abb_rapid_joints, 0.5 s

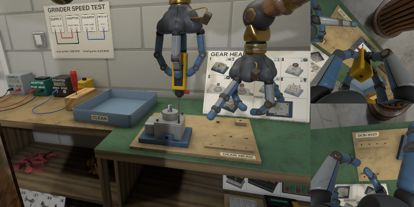R joints 59 80 -121 107 70 -64 5, 582 -317 984, 0 0 -100, 64 77 0, 19, tips 0 -19 163, 146 0 157, 0 19 163, -146 0 157. L joints 14 67 -92 108 67 -95 104, 506 -119 1120, 0 0 -100, -99 -17 0, 35, tips 0 27 178, 28 0 178, 0 -28 178, -27 0 178. Torso joints 581. Base. Camera -123 -333 1251, 85 41 -33, 42 -91 -4
T_ROB_R: MoveAbsJ [58.6,80.0,-120.7,106.8,69.7,-64.4,5.4], vmax, fine, tool0;
T_ROB_R: g_MoveTo 18.8;
T_ROB_R: Set_thumb [0.0,-19.4,162.7];
T_ROB_R: Set_index [146.0,0.1,157.4];
T_ROB_R: Set_middle [-0.4,18.9,162.8];
T_ROB_R: Set_ring [-146.1,-0.1,157.4];
T_ROB_L: MoveAbsJ [13.5,67.5,-92.3,108.2,67.4,-94.9,103.9], vmax, fine, tool0;
T_ROB_L: g_MoveTo 35.5;
T_ROB_L: Set_thumb [0.0,26.6,177.9];
T_ROB_L: Set_index [27.6,-0.2,178.4];
T_ROB_L: Set_middle [0.3,-28.4,177.8];
T_ROB_L: Set_ring [-27.4,-0.3,178.1];
Set_torso [581.3];
Set_base [0.0,0.0,0.0];

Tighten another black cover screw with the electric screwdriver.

T_ROB_R: MoveAbsJ [58.6,79.9,-120.7,106.7,69.6,-64.4,5.4], vmax, fine, tool0;
T_ROB_R: g_MoveTo 18.7;
T_ROB_R: Set_thumb [0.0,-19.5,162.7];
T_ROB_R: Set_index [146.0,0.0,157.5];
T_ROB_R: Set_middle [-0.4,18.6,162.8];
T_ROB_R: Set_ring [-146.0,-0.1,157.5];
T_ROB_L: MoveAbsJ [13.7,67.4,-92.9,108.2,67.2,-94.4,103.9], vmax, fine, tool0;
T_ROB_L: g_MoveTo 20.5;
T_ROB_L: Set_thumb [-1.0,7.7,167.0];
T_ROB_L: Set_index [-3.2,-0.5,160.5];
T_ROB_L: Set_middle [-1.3,-1.0,162.3];
T_ROB_L: Set_ring [0.9,1.0,162.0];
